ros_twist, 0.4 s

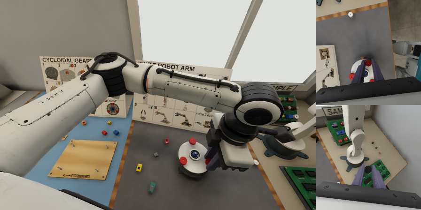R 455 -422 162, 43 -37 -82, -44 -88 16, 26. L 346 -89 93, 0 0 -100, -98 -21 0, 24. Base. Head 18 44. Camera 149 25 493, 69 22 -69, 31 -95 0

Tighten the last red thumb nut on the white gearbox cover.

right_twist: {linear: {x: 0.000, y: 0.000, z: 0.000}, angular: {x: 0.00, y: 0.00, z: 0.00}}
right_gripper: {position: 0.001}
left_twist: {linear: {x: 0.000, y: 0.000, z: 0.000}, angular: {x: 0.00, y: 0.00, z: -0.12}}
left_gripper: {position: 0.039}
cmd_vel: {linear: {x: 0.000, y: 0.000}, angular: {z: 0.000}}
head: {pan: 0.00, tilt: 0.00}
